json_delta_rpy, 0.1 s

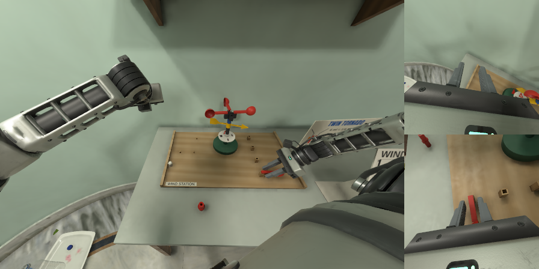R 274 -419 43, 29 60 -74, 90 -44 -1, 28. L 590 -51 300, 75 -13 -65, -17 -98 0, 35. Base. Head -26 43. Camera 115 -36 547, 66 -32 -68, -43 -90 0

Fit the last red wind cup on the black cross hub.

{}
